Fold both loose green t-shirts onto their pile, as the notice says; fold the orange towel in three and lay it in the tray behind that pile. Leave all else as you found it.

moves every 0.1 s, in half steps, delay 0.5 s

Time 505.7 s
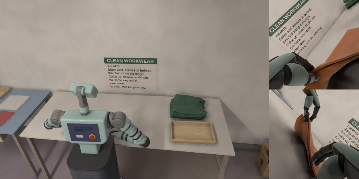C534 R420856614485590541469456584042t513512605i518567605m504567605e501821542 L384843635516593534460537416000t513453602i515439605m503441605e292809593

R498492498518496507500
R500492498518498507500
R498492498518498507500
R498492498518496505500
R496494500518496505500
R489496513
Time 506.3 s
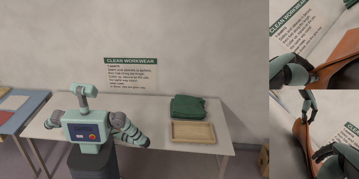C534 R420854614480585549470447579060t513503605i518576605m503576605e501821539 L384842635516593534460537416000t513453602i515439605m503441605e292809593

R483498525
R478498531e484514535
R476498533e482514537
R478498531e480514533
R480498531e480512531
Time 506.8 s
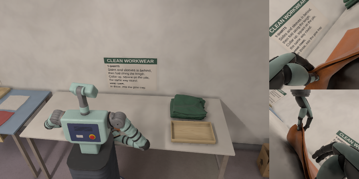C534 R419853615474575561471434569062t513502605i518576605m503577605e500821534 L384843635516593534460537416000t513453602i515439605m503441605e292809593

R482498529500502500500e480510529
R484498529e480508527
R486498529500502500500e482508527
R488496529500504500500e483508525
R488496529
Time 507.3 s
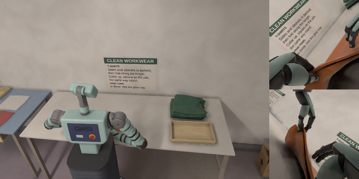C534 R413853624474575561471433569062t513502605i518576605m503577605e494826544 L384843635516593534460537416000t513453602i515439605m503441605e292809593

R488496527500502500500
R493496518 L500496498
hold
hold
hold
